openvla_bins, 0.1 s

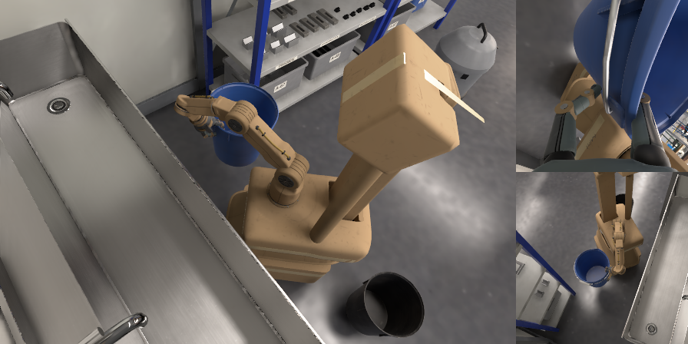R -160 -149 1208, 31 26 92, 80 -59 -10, 5, tips 0 -7 121, 10 8 122, -10 16 121. Camera 1528, 10 -50 -86

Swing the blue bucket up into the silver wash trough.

128 126 125 128 128 128 0 128 128 128 128 128 128 128 128 128
